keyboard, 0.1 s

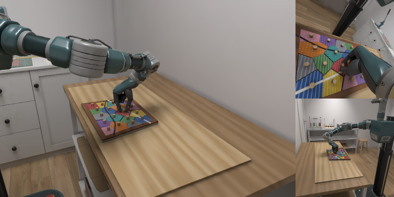R -108 419 917, -2 100 0, -100 -2 4, 2, tips 15 33 124, 16 56 126, 6 44 69, -10 41 62, -21 40 56. Base. Camera 460, 0 38 93, 100 1 0

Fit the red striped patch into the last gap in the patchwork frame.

> f1 x1 thumb -1 -4 1 index -1 4 1
